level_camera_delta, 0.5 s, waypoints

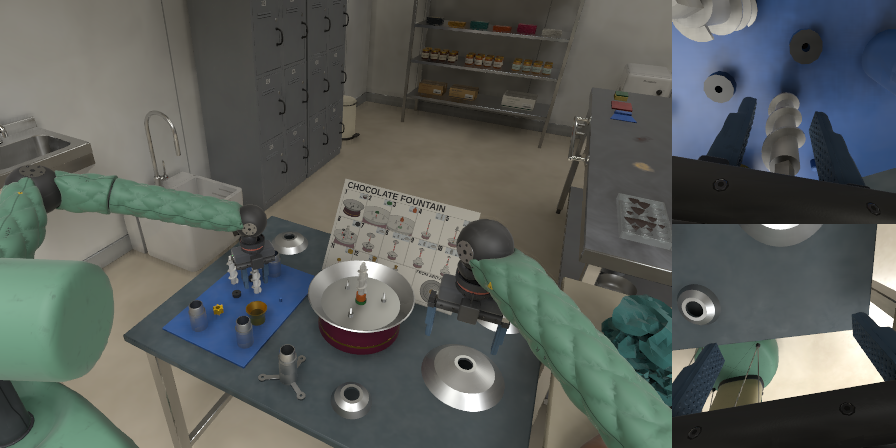R 252 612 579, 0 100 0, 93 0 -36, 110. L -211 836 992, 0 100 0, 90 0 44, 47. Base. Camera 885, 2 54 84, 100 -3 0

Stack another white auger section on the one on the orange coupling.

R500500499 L501504500500500500460 B500500500
